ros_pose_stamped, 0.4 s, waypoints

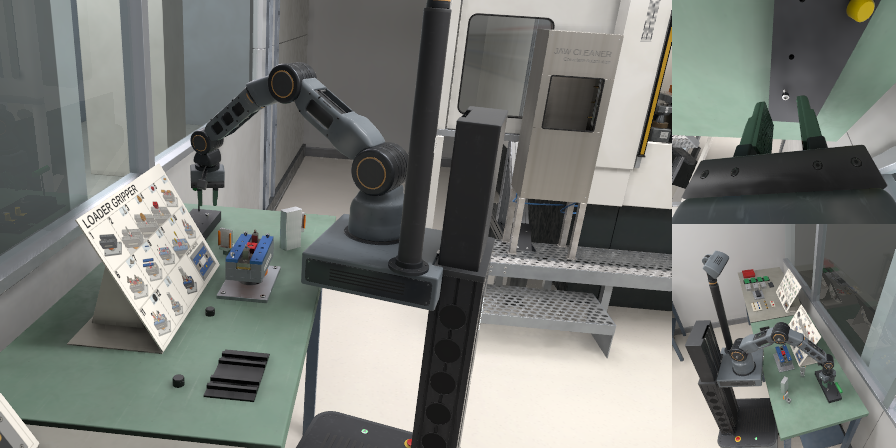R 608 -123 953, 7 -11 -99, 84 54 0, 30. Base. Camera -263 1348 1516, 28 -89 -34, -94 -32 6
pose: {position: {x: 0.6082, y: -0.1232, z: 0.9528}, orientation: {x: 0.478, y: 0.876, z: -0.030, w: 0.059}}
gripper: {position: 0.0305}
base: {forward: 0.0000, left: 0.0000, turn_left: 0.000}

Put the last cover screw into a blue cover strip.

pose: {position: {x: 0.6124, y: -0.1277, z: 0.9335}, orientation: {x: 0.466, y: 0.882, z: -0.033, w: 0.062}}
base: {forward: 0.0001, left: 0.0000, turn_left: 0.000}
